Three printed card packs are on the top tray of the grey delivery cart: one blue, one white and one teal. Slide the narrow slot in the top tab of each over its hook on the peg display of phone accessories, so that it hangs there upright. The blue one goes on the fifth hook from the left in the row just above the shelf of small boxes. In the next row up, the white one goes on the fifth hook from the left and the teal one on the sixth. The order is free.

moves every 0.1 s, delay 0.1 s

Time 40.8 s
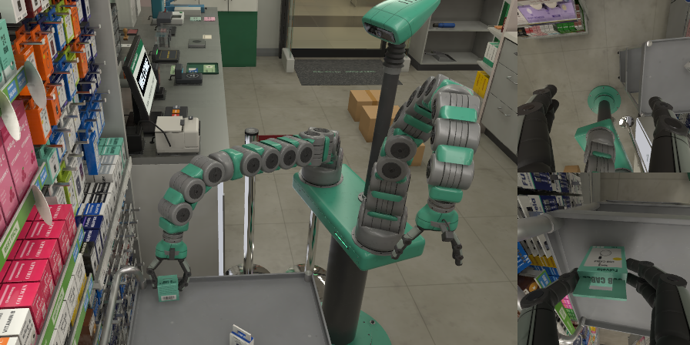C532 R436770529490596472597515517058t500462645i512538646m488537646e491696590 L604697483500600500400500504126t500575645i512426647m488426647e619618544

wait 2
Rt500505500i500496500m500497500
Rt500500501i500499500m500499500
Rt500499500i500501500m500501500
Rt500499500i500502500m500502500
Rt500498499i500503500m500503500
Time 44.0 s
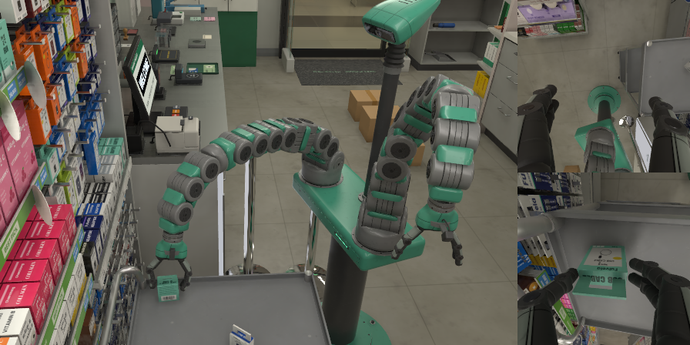C532 R436770529490595472597516517072t500455646i512544647m488543646e483688596 L604697483500600500400500504126t500575645i512426647m488426647e619618544

Re496503505
R500500500
Re496505505
Re496506506
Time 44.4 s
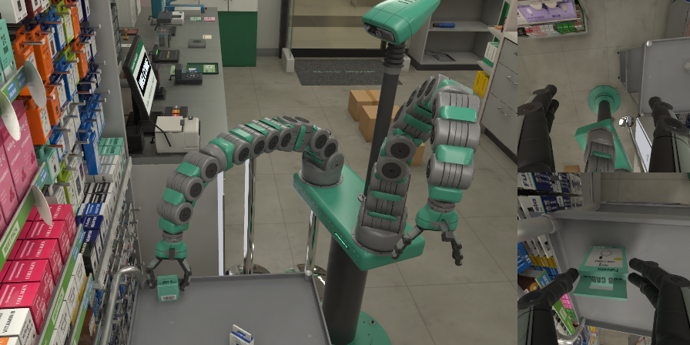C532 R436770529490596472597515517072t500455646i512544647m488543646e481689597 L604697483500600500400500504126t500575645i512426647m488426647e619618544

Re496506506
Re496506505
Re495508506
Re495510506
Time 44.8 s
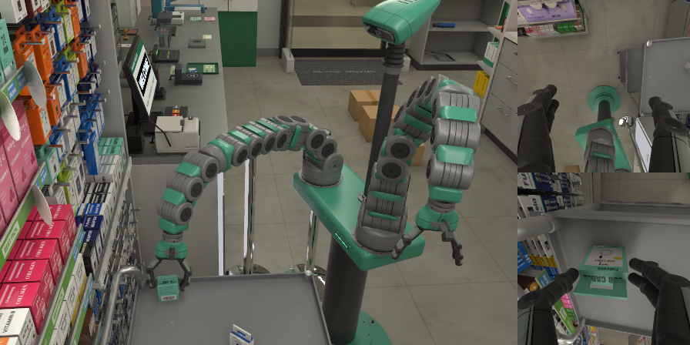C532 R436769529489595472597516517072t500455646i512544647m488544646e480692599 L604697483500600500400500504126t500575645i512426647m488426647e619618544

Re495511506
Re495513506
Re494514506
Re495515505
